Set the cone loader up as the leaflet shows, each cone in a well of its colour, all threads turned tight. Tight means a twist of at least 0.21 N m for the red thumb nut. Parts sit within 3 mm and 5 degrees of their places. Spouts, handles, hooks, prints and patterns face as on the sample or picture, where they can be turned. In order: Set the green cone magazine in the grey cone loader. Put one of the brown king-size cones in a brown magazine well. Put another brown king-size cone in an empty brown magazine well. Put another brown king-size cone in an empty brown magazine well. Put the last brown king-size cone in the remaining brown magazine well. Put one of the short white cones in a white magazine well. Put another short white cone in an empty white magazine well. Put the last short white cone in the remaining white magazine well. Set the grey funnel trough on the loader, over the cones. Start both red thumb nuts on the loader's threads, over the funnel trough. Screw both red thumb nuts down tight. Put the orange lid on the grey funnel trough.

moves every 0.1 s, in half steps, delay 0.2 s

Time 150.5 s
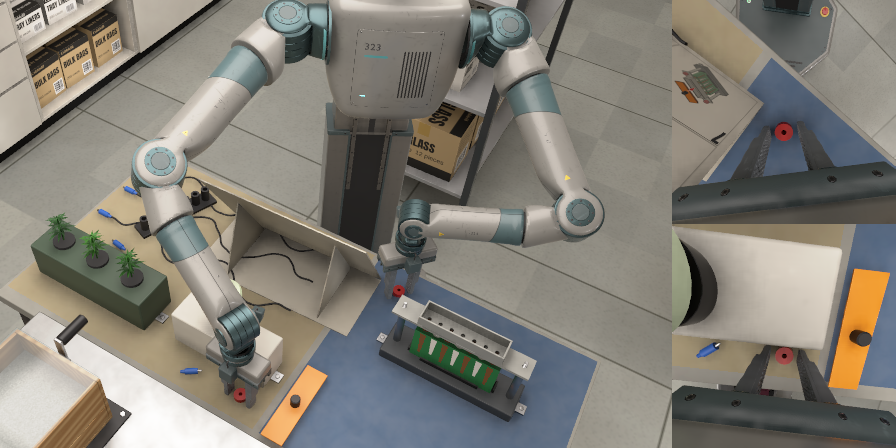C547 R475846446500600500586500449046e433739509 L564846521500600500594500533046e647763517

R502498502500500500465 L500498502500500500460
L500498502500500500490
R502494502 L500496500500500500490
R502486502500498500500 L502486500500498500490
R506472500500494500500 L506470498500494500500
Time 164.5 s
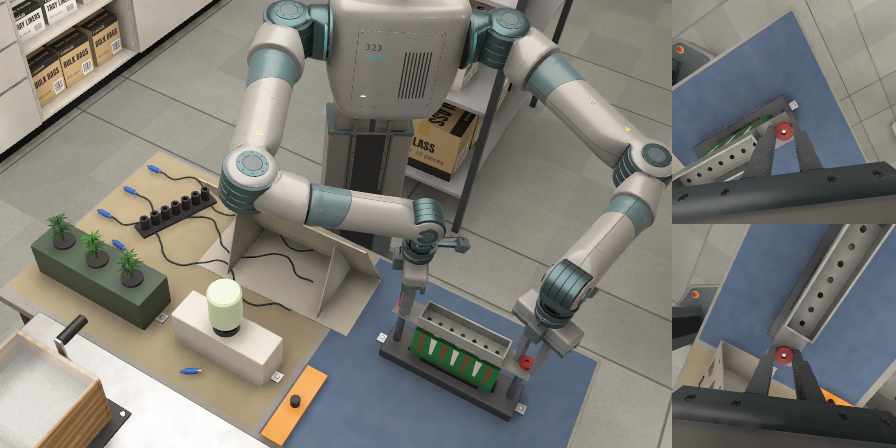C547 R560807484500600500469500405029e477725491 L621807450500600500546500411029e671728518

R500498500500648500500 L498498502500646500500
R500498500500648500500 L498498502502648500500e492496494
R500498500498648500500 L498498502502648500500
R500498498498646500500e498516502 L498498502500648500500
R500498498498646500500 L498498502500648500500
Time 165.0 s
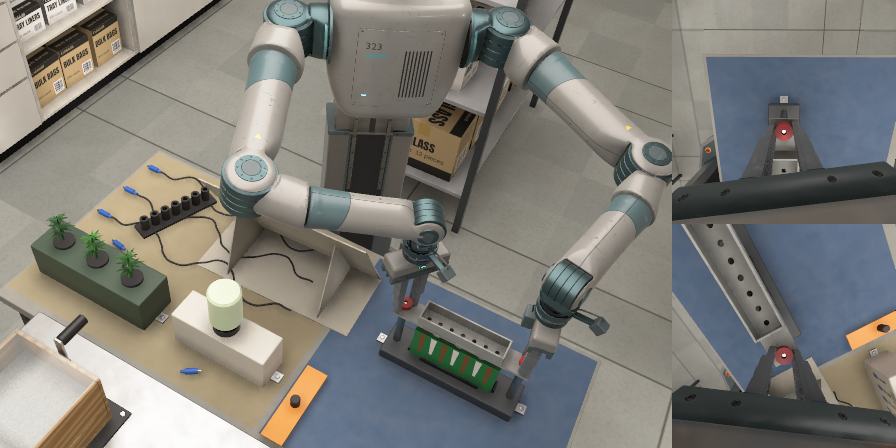C547 R561807484500600501402500479029e477729491 L621807450500600500446500416029e671727518

R500498498498648502500 L498498502500648500500e492492492
R498498498498646502500 L498498502500644500500
R498498500500632502500 L498498502500630500500
R498498500500610500500e502512502 L498498502500610500500
R498498500500574500500 L498498502500574500500
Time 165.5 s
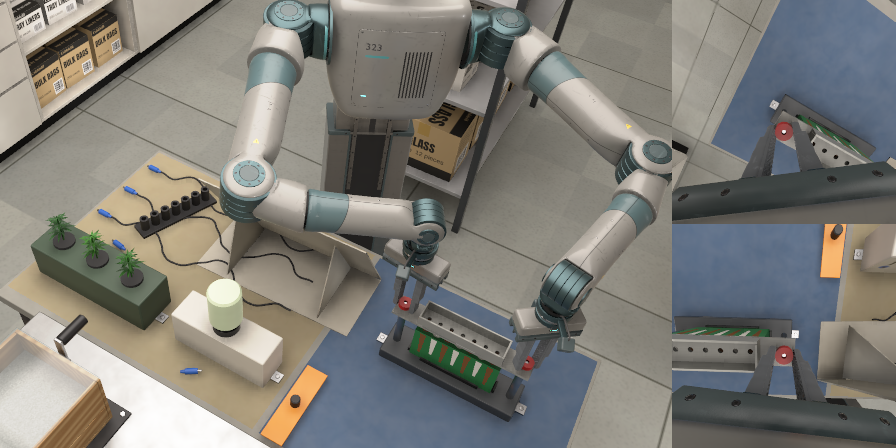C547 R561807484500600500432500573029e476732492 L621807450500600500400500503029e671726518

L498498502500540500500
hold
hold
hold
hold
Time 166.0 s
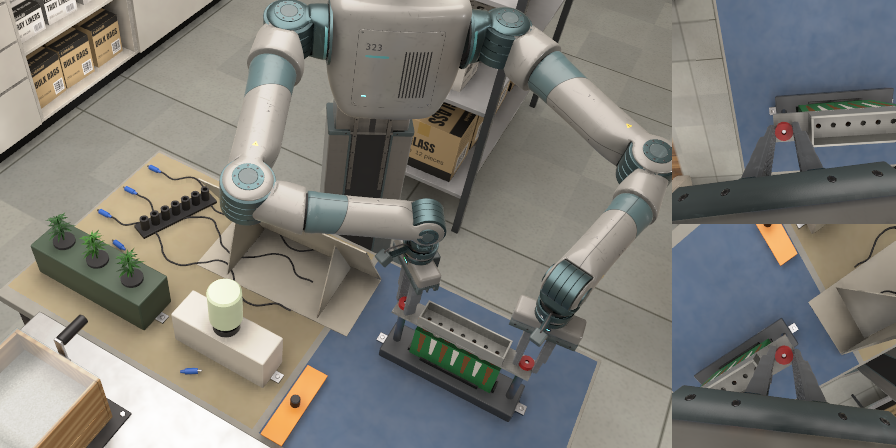C547 R561807484500600500467500594029e476733492 L621807450500600500410500543029e671726518

R498498500500500500510 L498498502500500500510
L498498502500500500509
hold
hold
R498498504500486500500 L498498504500484500500
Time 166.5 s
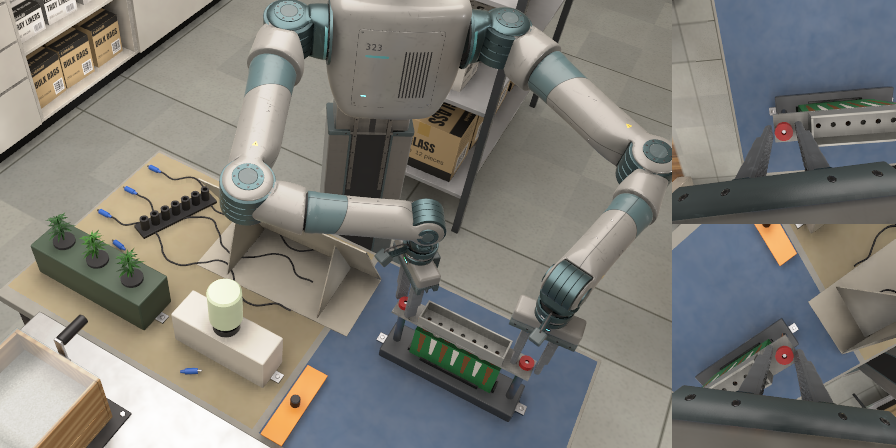C547 R561807483500600500468500595039e476733492 L621807450500600500410500543038e671726518

R498498504500460500500 L498498504500456500500
R498498502500424500500 L498498502500420500500
R498498502500392500500 L498498502500388500500e492504494
R498498502500370500500 L498496502500368500500
R498498502500360500500 L498496502500358498500
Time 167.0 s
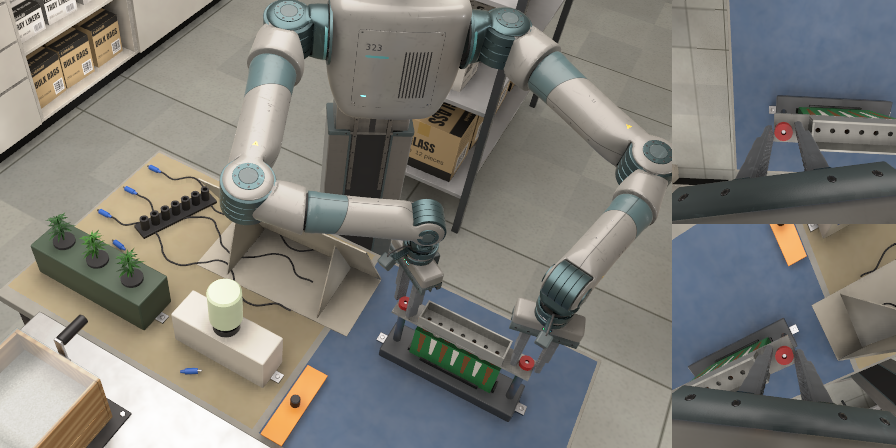C547 R561807483500600501444500583039e477732492 L621807450500600500401500516038e671727518

R498498502500354500500 L498496502500354498500e492502494
R498498502500354498500 L498498502500354498500
R498498502500352498500 L498496502500354500500
R498498502500352498500e502484498 L498498502500354500500
R498498502500352498500 L498498502500352500500
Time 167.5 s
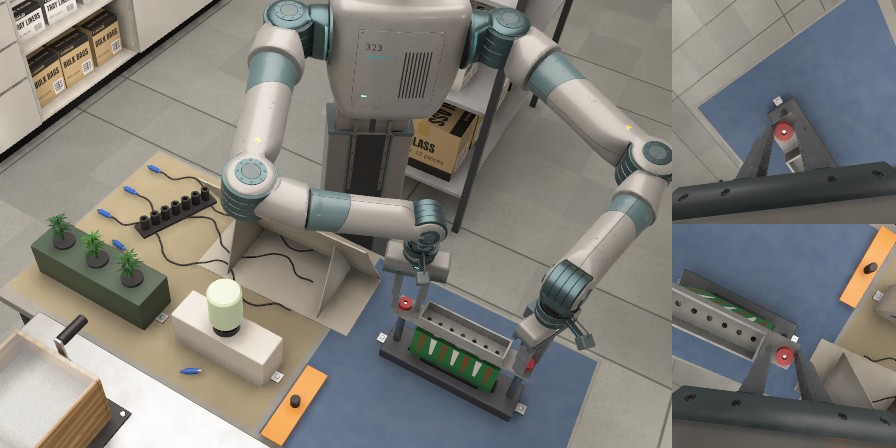C547 R561807483500600500400500498039e477728491 L621807450500600500433500426038e671727518

R498498502500354500500 L498498502500352498500
R498498504500354500500 L498498502500352498500e494508498
R498498504500352500500 L498498502500352498500
R498498502500352498500 L498498504500352500500
R498498502500352498500 L498498504500354500500e494506496
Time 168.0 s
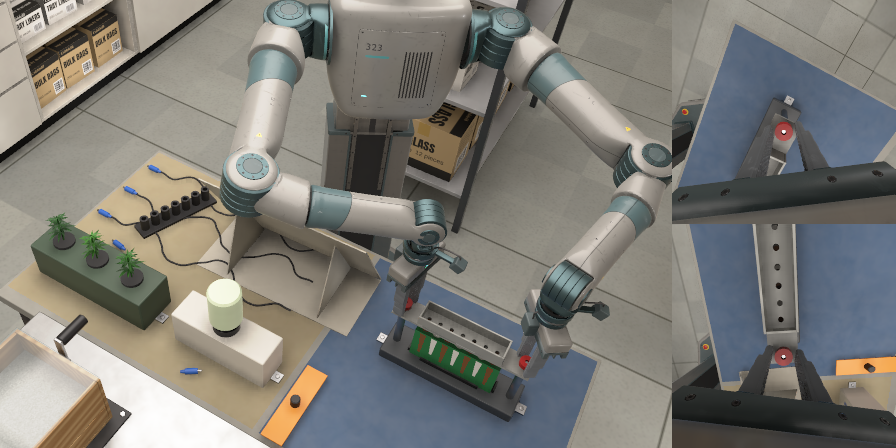C547 R561807483499600500451500413039e478725491 L621807450500600500530500405038e671729518

R498498502500354500500 L498496502500354500500
R498498502500352500500e506484498 L498496502500352498500
R498498502500352500500 L498496502500352498500
R498498502500352500500 L498498502500352500500e494506496
R498498502500354500500 L498498502500354500500
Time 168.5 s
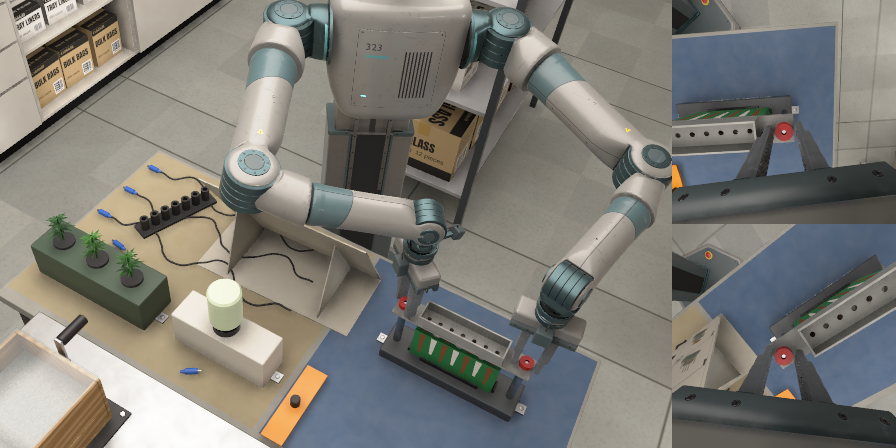C547 R561807484500600500551500414039e478722490 L621807450500600500598500478038e671730518

R498498502500354500500 L498498502500352500500
R498498502500352500500 L498498502500362500500
R498498502500352500500 L498498502500376498500
R498498502502352500500 L498498502500408498500
R498498502502354500500 L498496502500444500500
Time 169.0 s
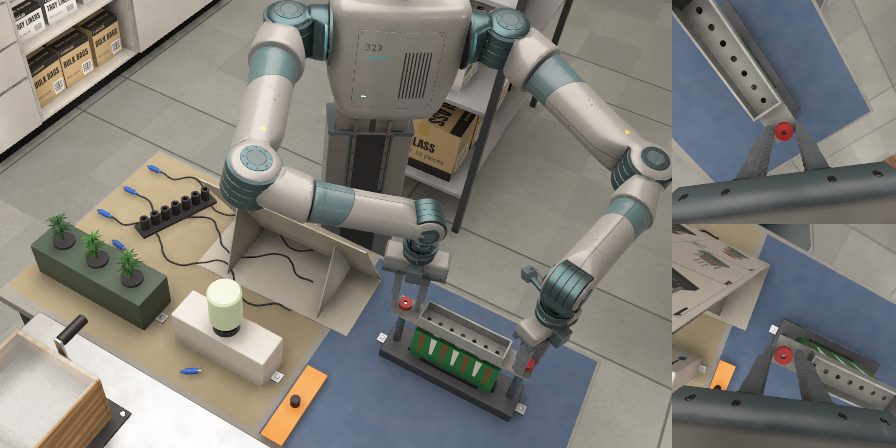C547 R561807484500600500600500501039e478720490 L621807450500600500570500572038e671732519

R498498502500364500500e502492500 L498496502
R498498502500382500500
R498498502500412500500
R498500502500448500500
hold
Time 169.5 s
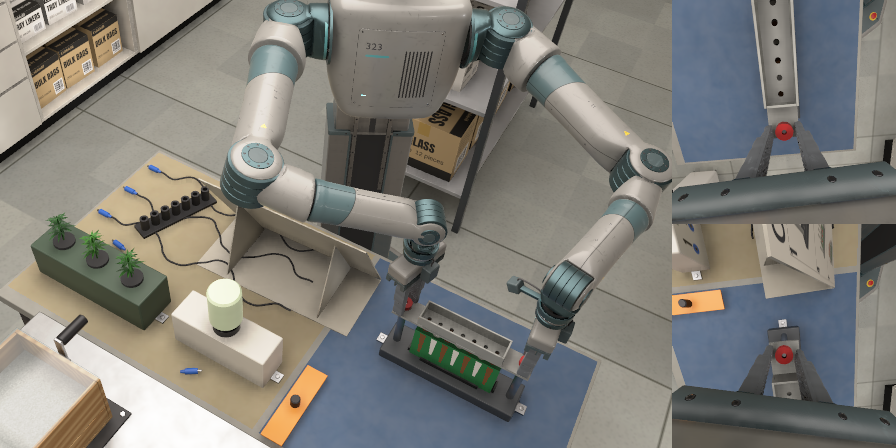C547 R561807483500600500558500582039e479718490 L621807450500600501543500590038e671732519

hold
hold
hold
R498498502500500500461 L498498504500500500462
hold
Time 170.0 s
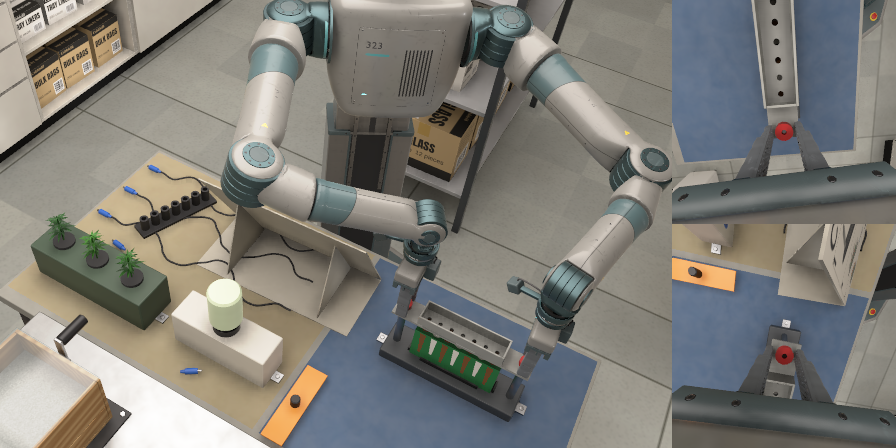C547 R561807483499600500544500590039e479718490 L621807450500600501543500590038e671732519

L498498502
hold
R498498502500504500500 L498498502500506500500
R498498502500528500500 L498498502500530500500
R498498502500558500500 L498498502500562500500
R498498502500592500500 L498498502500598500500
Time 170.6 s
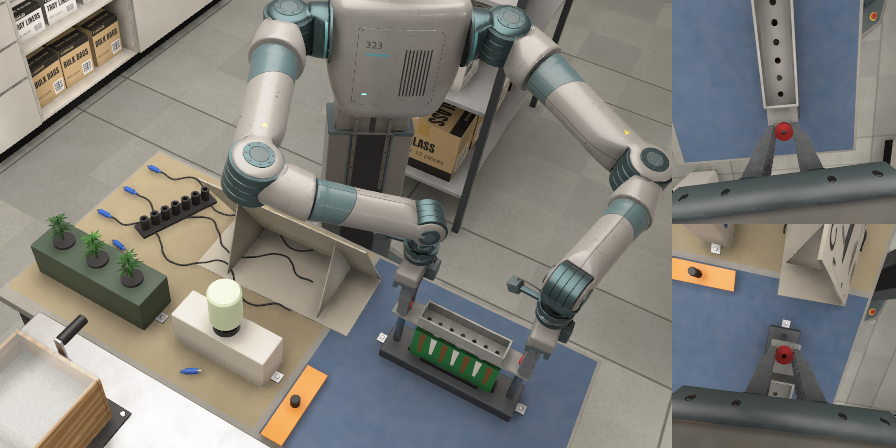C547 R561807484499600501545500589029e479719490 L621807450500600501545500589029e671732519

R498498502498620500500 L498498502500622500500e494492494
R498498502498636500500 L498498502500638500500
R498498502498644500500 L498498502500644500500
R498498502500646500500 L498498502500646500500e496494498
R498498504500646500500 L498498502500646502500
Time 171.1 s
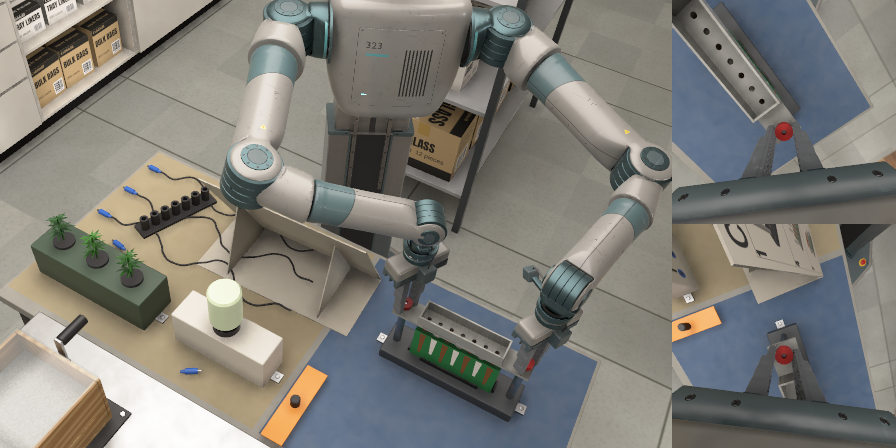C547 R561807483500600500593500537029e478721490 L621807450500600501594500535029e671731518

R498498504500646500500 L498498502500648502500e496490496
R500498504500648500500 L498498502500648502500
R500498504500648500500e504510500 L498498502500648502500
R500498502500648500500 L498498502500648502500
R500498502500648500500 L498498502500648502500e496492496
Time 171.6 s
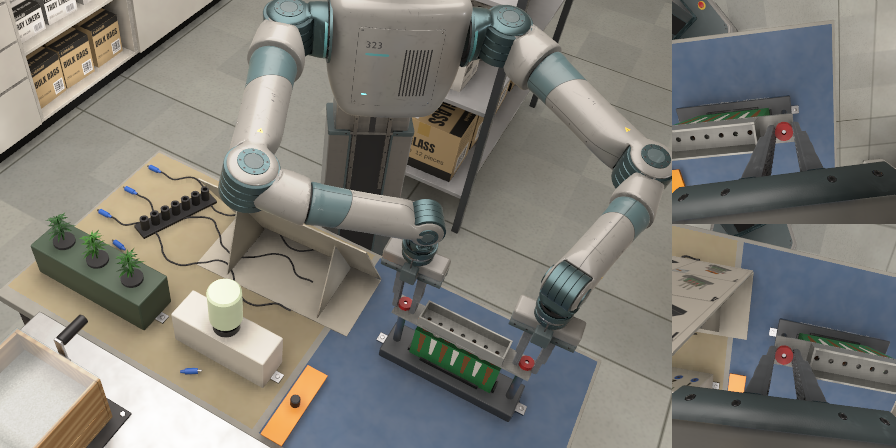C547 R560807483500600500579500438029e477723491 L621807450501600500578500437029e671729518

R500498502500648500500 L498498502500648502500
R502498502500648500500 L498498502500646502500
R502498502500648500500 L498498502500646500500
R502498500500646500500 L498498502500648500500e492492492
R502498500500646500500 L498498502500648500500
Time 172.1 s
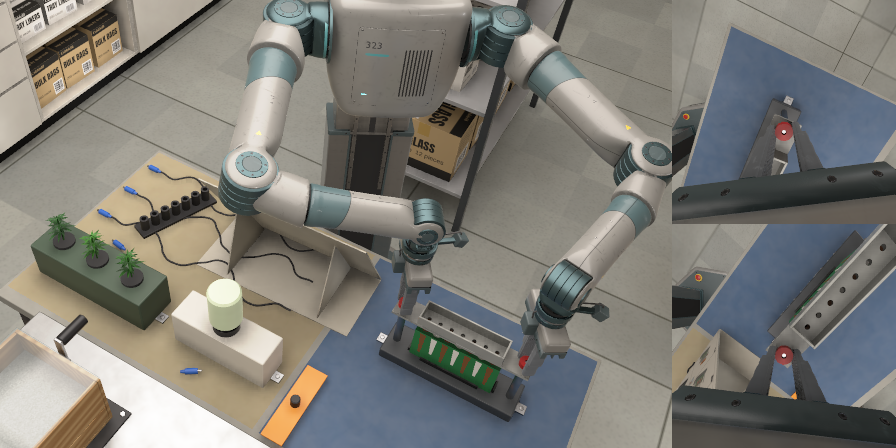C547 R560807484500600500486500401029e477726491 L621807450500600500485500401029e671728518

R502498500500648500500 L498498502500648500500
R502498500500648500500 L498498502500648500500
R500498500498648500500 L498498502500648500500
R500498498498648500500 L498498502500644500500e492496494
R500498498498648500500 L498498502500630500500
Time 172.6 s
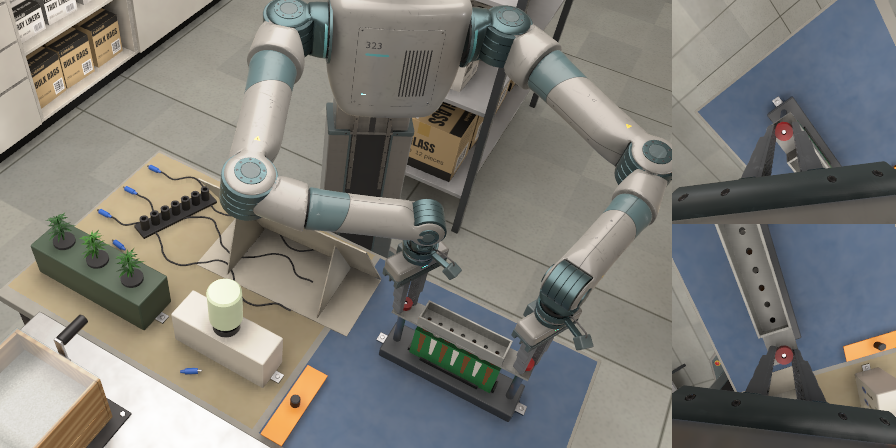C547 R560807484499600501408500462029e477730492 L621807450500600500407500463029e671726518

R500498498498648500500 L498498502502610500500
R500498498498648502500e504518502 L498498502502574500500
R498498498498644502500 L498498502500540500500
R498498500498628502500 L498498502500516500500
R498498500500606502500
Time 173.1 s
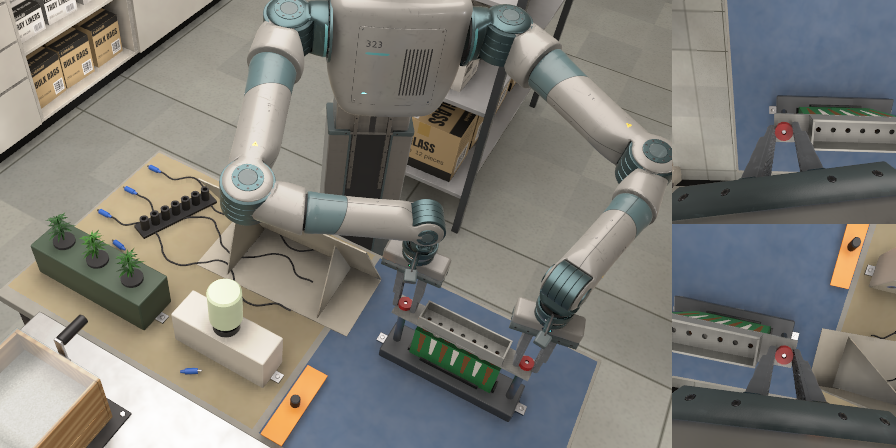C547 R561808484500600501420500560029e476735492 L621807450500600500408500539029e671726518

R498498500500570500500
hold
R498498500500514500500
hold
hold
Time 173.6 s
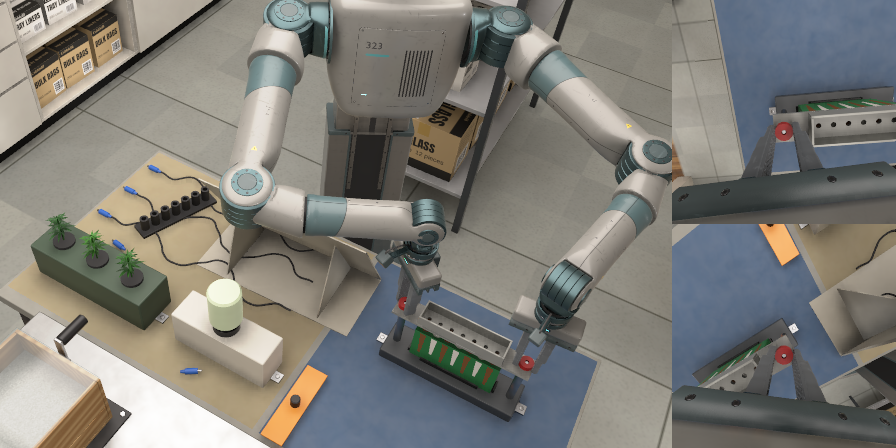C547 R561808484500600500467500594029e476737493 L621807450500600500410500543029e671726518

hold
R498498500500500500510 L498498502500500500510
L498498502500500500509
hold
hold
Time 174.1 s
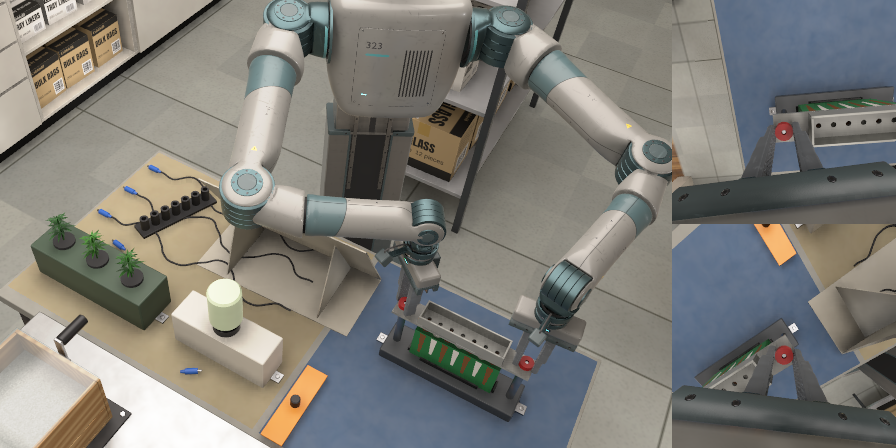C547 R561808483500600500468500595039e476737493 L621807450500600500410500543039e671726518

R498498504500484500500 L498496504500486500500e496496498
R498498504500458500500 L498496502500460500500
R498498502500424500500 L498496502500424500500
R498498502500392500500 L498498502500392500500
R498498502500372500500 L498498502500370500500e494506496
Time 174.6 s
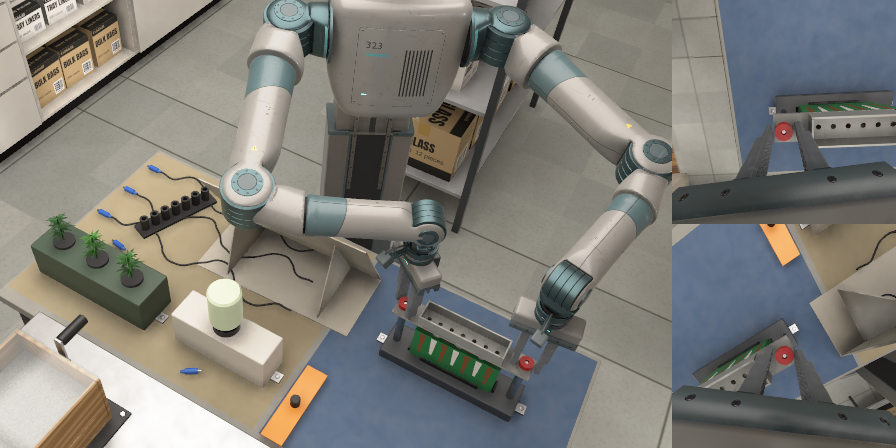C547 R561807484500600500456500590039e476736493 L621807450500600500405500532038e671726518

R498498502500360498500 L498498502500360498500
R498498502500354498500 L498496502500354498500
R496498502500352498500 L498496502500354498500e494508498
R498498502500352500500 L498498502500352498500
R498498502500354500500 L498498504500352498500e494504496
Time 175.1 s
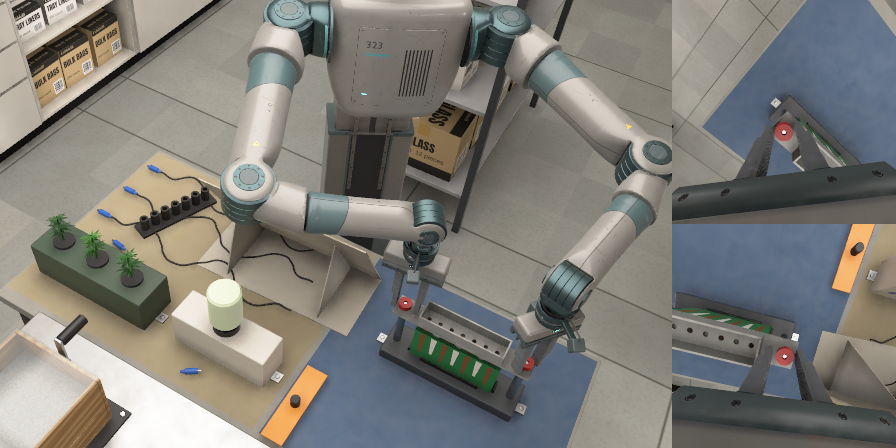C547 R561808484500600500402500519039e477732492 L621807450500600501418500443038e671727518

R498498502500354500500e504478496 L498500502500352500500
R498498502500354498500 L498498502498354500500
R498498502500352498500 L498498502500354500500
R498498502500352498500 L498498504500354498500
R498498502500352500500 L498496502500352498500e492510496
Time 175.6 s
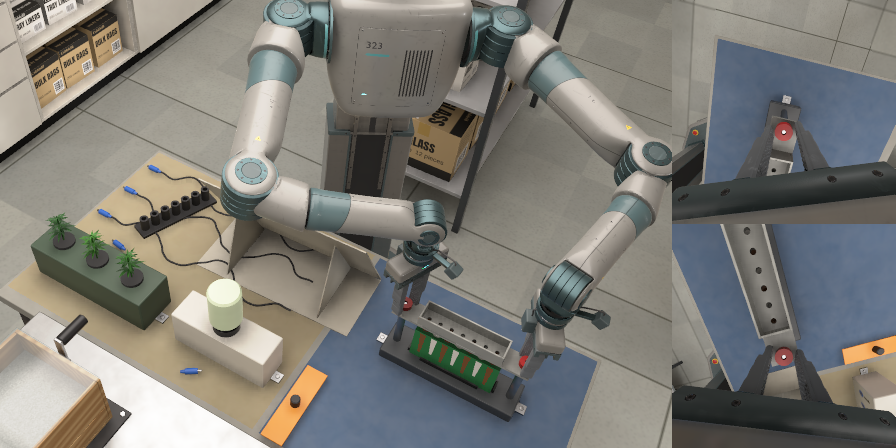C547 R561808483500600500434500425039e477727491 L621807450500600500507500400038e671728518

R498498502500352500500 L498496502500352498500
R498498502500352500500 L498496502500352500500
R498498502500354500500 L498498502500352500500e494510498
R498498502500354500500 L498498502500352500500
R498498504500352500500 L498498502500352500500
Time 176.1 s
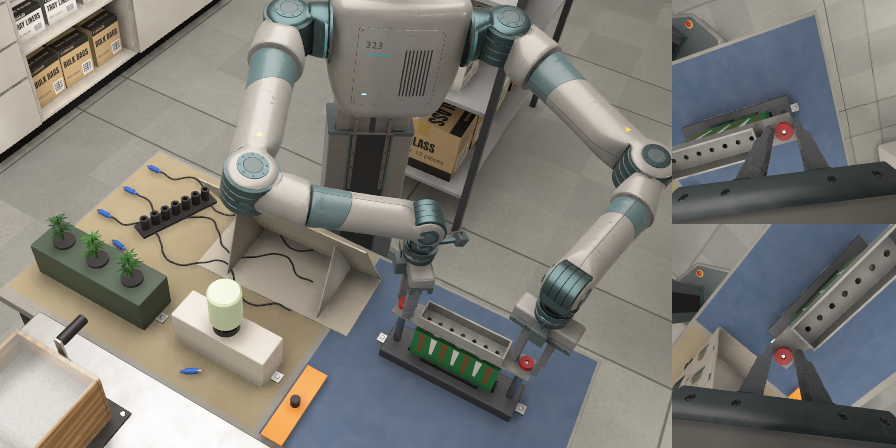C547 R561808483500600500532500405039e478724491 L621807450500600500590500456038e671730518

R498498502502352500500 L498498502500354500500e494506496
R498498502502352500500e504484498 L498498502500354500500
R498498502500354500500 L498498502500352498500
R498498502500354498500 L498496502500352498500
R498498504500352498500 L498496504500352500500
